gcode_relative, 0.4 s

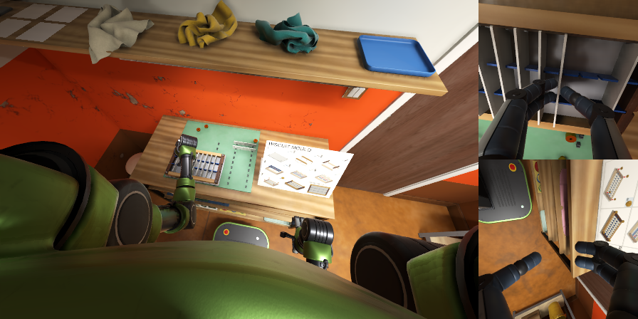R 186 -223 971, 38 0 -93, 93 -1 38, 45, tips 0 -32 130, 12 31 130, -12 30 130. L 473 386 876, 1 -8 -100, -1 100 -8, 5, tips 0 12 145, 12 -10 147, -12 -10 146. Base. Camera 94 12 1754, 45 8 -89, 18 -98 0

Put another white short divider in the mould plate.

T2 G91 G1 X-0.2 Y0.2 Z10.4 A0.0 B0.0 C0.0 S7.7
T2 M100 (index) 0.0 -1.2 -0.1
T2 M100 (middle) 0.0 -1.0 0.0
